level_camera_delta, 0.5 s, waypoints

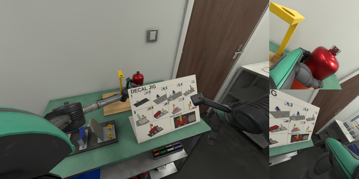R 265 347 225, 0 100 0, 50 0 87, 96, tips 15 -12 123, 21 106 124, 4 106 125, -13 107 122, -28 104 102. L 15 469 713, 77 27 58, 60 1 -80, 81, tips 14 1 124, 20 -98 126, 3 -92 125, -13 -92 121, -28 -94 107. Base. Head 30 34. Camera 583, -1 60 80, 100 2 0

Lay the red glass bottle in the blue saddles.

R500500499500500500500t500500500 L500486499500500500484t502467499i500513502m501512499r500504500l500500500 B500500500
